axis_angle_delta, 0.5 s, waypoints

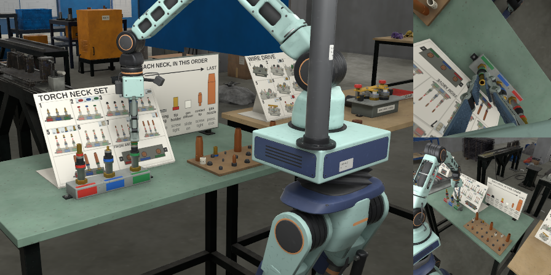R 526 250 152, 0 0 -100, -89 46 0, 13. Base. Camera -822 1045 586, 75 -60 -28, -62 -78 0

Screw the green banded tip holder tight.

position: 0.1 0.2 0.0; rotation: 0.00 0.00 -1.00 55.4; gripper: 0.0
base: 0.0 0.0 0.0
